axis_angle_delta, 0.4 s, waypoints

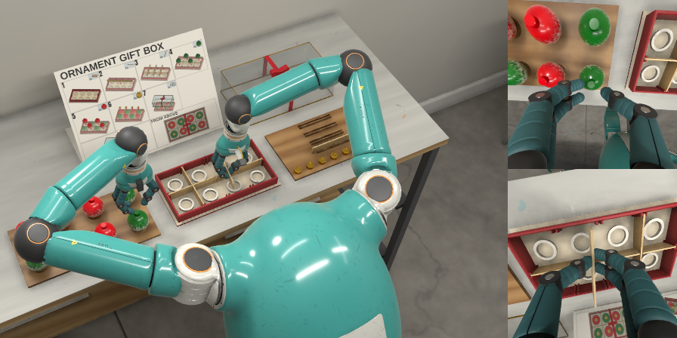R 426 -23 70, 2 9 -100, 12 99 10, 0, tips 0 -7 144, 12 7 146, -12 7 146. L 405 245 110, 0 3 -100, 0 -100 -3, 23, tips 0 21 145, 12 -19 147, -12 -19 147. Base. Camera -585 524 1543, 53 -33 -79, -47 -88 5

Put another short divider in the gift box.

right position: -0.2 2.4 -0.1; rotation: 0.03 0.01 1.00 6.6; thumb: 0.0 2.2 -1.3; index: 0.0 -2.0 -1.0; middle: 0.0 -2.0 -1.0
left position: 0.0 0.0 0.0; rotation: -0.90 -0.43 0.10 0.1; gripper: 2.3; thumb: 0.0 0.0 0.0; index: 0.0 0.0 0.0; middle: 0.0 0.0 0.0
base: 0.0 0.0 0.0
